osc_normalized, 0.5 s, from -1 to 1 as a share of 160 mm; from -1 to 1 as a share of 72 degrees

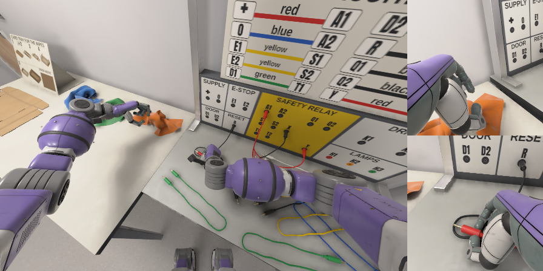R 443 8 817, 27 45 -85, 86 -51 0, 3, tips 18 34 106, 18 60 108, 6 43 74, -10 40 66. L 579 258 915, 3 -55 -84, -76 53 -38, 11, tips 17 -29 107, 17 -66 108, 7 -44 74, -10 -40 66. Base. Head 0 52. Camera 137 0 1361, 62 0 -79, 0 -100 0

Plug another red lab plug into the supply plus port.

[0.000, 0.000, 0.000, 0.000, 0.000, 0.000, 0.99, -0.002, 0.007, 0.000, 0.000, 0.000, 0.000, 0.000, 0.000, 0.000, 0.000, 0.000, 0.000, 0.000, 0.000, 0.000, 0.000, 0.000, 0.000, 0.76, 0.000, 0.000, 0.000, 0.000, 0.000, 0.000, 0.000, 0.000, 0.000, 0.000, 0.000, 0.000, 0.000, 0.000, 0.000, 0.000, 0.000]
